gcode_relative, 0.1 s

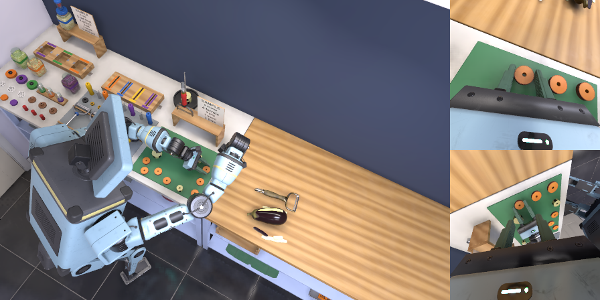R 611 -204 180, -26 26 -93, -94 -30 18, 44. L 586 -136 24, 40 -64 -65, -85 -53 0, 40. Base. Camera 100 -737 1612, 35 34 -87, 77 -64 5

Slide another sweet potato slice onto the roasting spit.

T2 G91 G1 X0.0 Y0.0 Z0.0 A0.0 B0.0 C0.0 S34.7
